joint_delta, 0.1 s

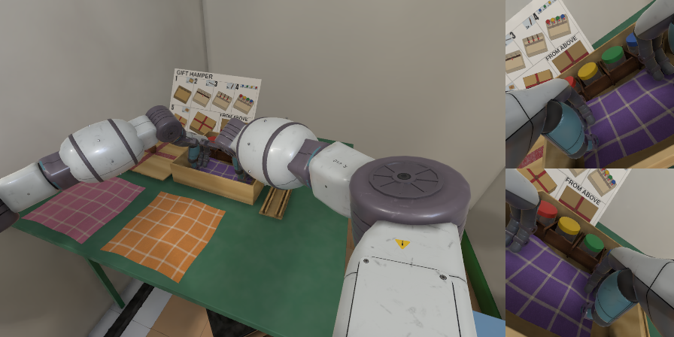R joints 126 16 -108 71 -118 60 -107, 958 24 827, -1 0 -100, 100 -9 -1, 19, tips 22 38 153, 30 78 154, 6 78 154. L joints 100 34 -61 75 49 -67 31, 968 208 827, -1 0 -100, -100 9 1, 19, tips 21 -38 153, 30 -78 154, 6 -76 154. Torso joints 338. Base. Camera 312 -190 1376, 77 22 -60, 29 -96 1

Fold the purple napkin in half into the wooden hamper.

R497496501489503496493501t499500500i500501500m500501500 L502493500485500506493501t500500500i500500500m499497501 B500500500
